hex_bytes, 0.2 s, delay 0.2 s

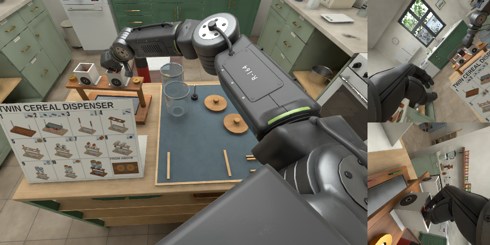R -272 404 583, -4 83 56, -100 -4 -2, 0, tips 13 32 105, 14 46 105, 6 38 52, -9 36 47, -18 35 43. L -556 177 184, -10 93 36, 1 36 -93, 16, tips 13 -25 105, 20 -53 105, 5 -54 106, -8 -34 55, -18 -33 50. Base. Head -33 52. Camera 632, 0 79 61, 100 0 0

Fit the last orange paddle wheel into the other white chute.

800800800800800800EFC8008008008008008008007FB82780180582D8007F3826800800800800800800CB0800800800800800800800800800800800800800800800800800800800800
